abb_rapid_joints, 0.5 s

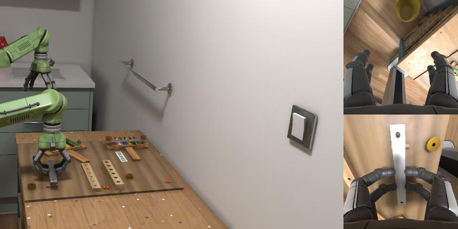R joints -4 -37 69 72 133 130 -40, 405 -174 40, 0 0 -100, -100 6 0, 16, tips 18 -17 130, 18 15 130, -18 16 130, -18 -17 130. L joints 35 -17 94 36 121 147 -142, 422 440 179, 0 0 -100, 68 -73 0, 126, tips 18 74 147, 18 -74 147, -18 -74 147, -18 74 147. Torso joints 756. Base. Camera 223 -1660 701, 37 89 -27, 93 -36 9
T_ROB_R: MoveAbsJ [-4.0,-36.8,68.6,72.1,132.9,130.2,-39.9], vmax, fine, tool0;
T_ROB_R: g_MoveTo 16.5;
T_ROB_R: Set_thumb [18.5,-17.3,129.8];
T_ROB_R: Set_index [18.4,15.2,130.2];
T_ROB_R: Set_middle [-18.4,15.8,130.4];
T_ROB_R: Set_ring [-18.4,-16.6,130.3];
T_ROB_L: MoveAbsJ [35.4,-17.4,94.0,35.7,120.6,147.2,-141.8], vmax, fine, tool0;
T_ROB_L: g_MoveTo 126.1;
T_ROB_L: Set_thumb [18.4,74.0,146.6];
T_ROB_L: Set_index [18.4,-74.1,146.5];
T_ROB_L: Set_middle [-18.4,-74.1,146.5];
T_ROB_L: Set_ring [-18.4,74.1,146.5];
Set_torso [756.4];
Set_base [0.0,0.0,0.0];

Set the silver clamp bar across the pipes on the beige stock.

T_ROB_R: MoveAbsJ [-20.9,-18.4,59.9,66.0,128.2,137.2,0.0], vmax, fine, tool0;
T_ROB_R: g_MoveTo 1.6;
T_ROB_R: Set_thumb [18.5,-9.2,125.9];
T_ROB_R: Set_index [18.4,2.2,123.2];
T_ROB_R: Set_middle [-18.4,2.8,123.4];
T_ROB_R: Set_ring [-18.4,-1.6,122.3];
T_ROB_L: MoveAbsJ [35.4,-17.5,94.1,35.8,120.6,147.1,-141.8], vmax, fine, tool0;
Set_base [0.0,-0.1,0.0];
